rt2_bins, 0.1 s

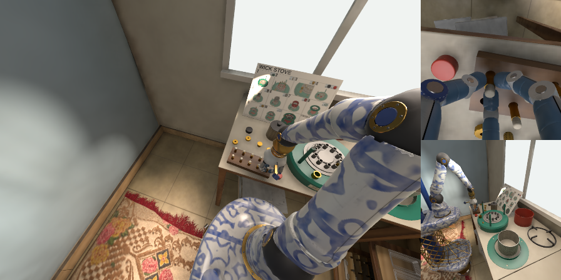R 378 21 850, 0 -1 -100, 42 91 -1, 11, tips 0 -14 146, 11 6 147, -11 7 147. Base. Camera -5 173 1520, 55 18 -81, 32 -95 0

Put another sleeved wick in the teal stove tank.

0 128 128 128 128 128 128 255 128 130 127 128 128 128 129 128 127 128 128 128
